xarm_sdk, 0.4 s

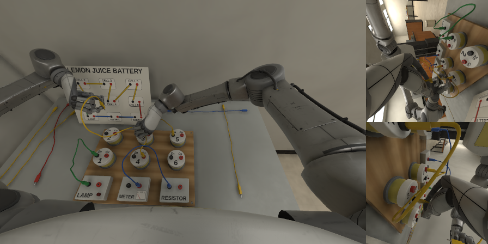R 441 230 109, -1 86 -50, -100 -1 0, 0, tips 18 42 122, 19 60 123, 7 49 68, -11 46 61. L 478 335 227, 12 -82 -55, 99 15 0, 0, tips 18 -40 121, 19 -62 123, 7 -49 68, -11 -47 60. Base. Camera 127 5 615, 59 2 -81, 4 -100 0
right.set_servo_cartesian([441.4, 230.5, 108.8, -179.7, 59.7, -89.1])
right.set_gripper_position(0)
right.move_thumb(18.3, 42.0, 121.5)
right.move_index(19.2, 59.6, 122.9)
right.move_middle(7.3, 48.5, 67.9)
right.move_ring(-11.2, 46.3, 60.7)
left.set_servo_cartesian([477.9, 335.3, 226.8, 179.7, 56.3, 98.3])
left.set_gripper_position(0)
left.move_thumb(18.0, -39.9, 121.4)
left.move_index(18.9, -61.6, 123.4)
left.move_middle(6.6, -48.9, 67.5)
left.move_ring(-10.9, -47.1, 60.0)
base.move(0.0, 0.0, 0.0)

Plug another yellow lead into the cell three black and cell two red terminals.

right.set_servo_cartesian([441.6, 228.8, 105.9, -179.7, 59.7, -89.1])
right.set_gripper_position(99)
right.move_thumb(16.7, 30.2, 122.6)
right.move_index(17.7, 71.6, 124.3)
right.move_middle(6.3, 47.0, 78.5)
right.move_ring(-11.1, 43.6, 70.8)
left.set_servo_cartesian([475.3, 335.9, 219.9, 180.1, 56.9, 98.6])
left.set_gripper_position(4)
left.move_thumb(14.0, -52.0, 116.4)
left.move_index(20.8, -50.5, 117.5)
left.move_middle(6.6, -48.5, 67.8)
left.move_ring(-10.9, -46.5, 60.4)
